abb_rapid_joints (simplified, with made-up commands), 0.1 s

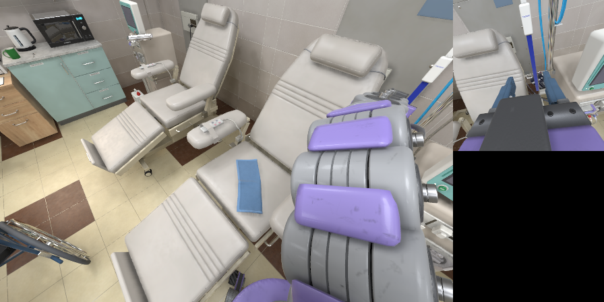R joints 14 2 -18 26 -58 2 97, 657 -128 1326, 83 -48 -29, -50 -87 0, 60. Torso joints 78. Base. Head 22 48. Camera 46 171 1625, 62 25 -74, 38 -93 0
MoveAbsJ [14.4,2.3,-17.5,25.8,-58.3,2.4,97.2], v10, fine, tool0;
g_MoveTo 59.8;
Set_torso [77.7];
Set_base [0.0,0.0,0.0];
Set_head [22.1,48.0];

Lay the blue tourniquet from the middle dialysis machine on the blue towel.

MoveAbsJ [26.3,1.6,-26.6,24.6,-51.6,-1.4,105.0], v500, fine, tool0;
Set_base [0.1,-0.1,0.0];
